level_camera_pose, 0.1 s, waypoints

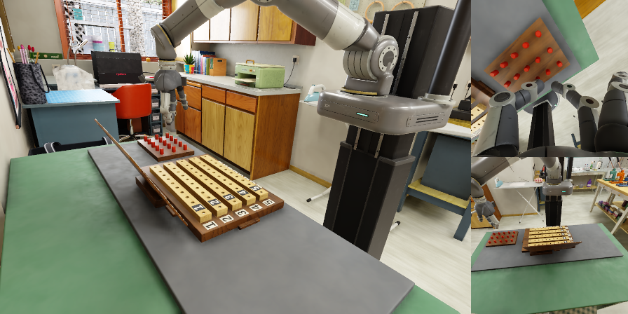R -232 239 962, 1 100 6, 5 -6 100, 12, tips 0 -22 174, 30 118 162, 0 13 175, -30 122 159. Camera 362, 2 37 93, 100 -6 0
R442560491501600506505494600012t500500500i500500500m500500500r500500500

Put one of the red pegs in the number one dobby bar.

R441560494501600506513493599008t500501500i500504496m500502501
